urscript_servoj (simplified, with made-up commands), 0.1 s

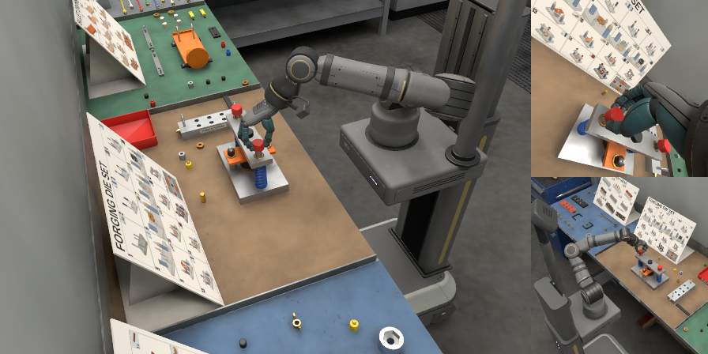R joints 93 -66 68 113 71 64 -21, 480 74 158, 0 0 -100, 97 -26 0, 19, tips 13 23 104, 21 54 106, 5 55 105. Torso joints 520. Base. Camera 707 864 825, -21 -70 -69, -94 34 -5
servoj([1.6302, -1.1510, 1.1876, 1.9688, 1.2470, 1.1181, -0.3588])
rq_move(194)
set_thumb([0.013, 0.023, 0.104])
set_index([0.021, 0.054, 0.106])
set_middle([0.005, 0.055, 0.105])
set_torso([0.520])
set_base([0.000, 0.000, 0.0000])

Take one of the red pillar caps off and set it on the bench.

servoj([1.6329, -1.1458, 1.1802, 1.9571, 1.2375, 1.1273, -0.3528])
rq_move(241)
set_thumb([0.015, 0.044, 0.097])
set_index([0.018, 0.042, 0.102])
set_middle([0.005, 0.046, 0.101])
